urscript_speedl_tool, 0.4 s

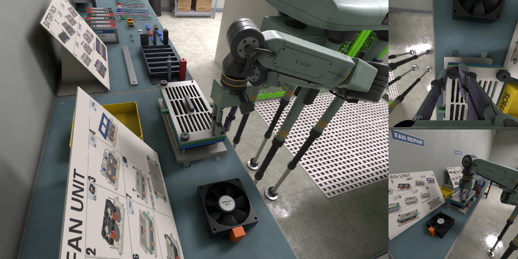R 118 400 427, 0 100 0, -93 0 -37, 23. Base. Camera 513, 7 70 71, 100 -9 0

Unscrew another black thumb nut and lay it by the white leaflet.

speedl(in_tool([0.001, 0.000, 0.000, -0.01, 0.00, -2.14]), a=5)
rq_move(235)
set_base([0.000, 0.000, 0.000])
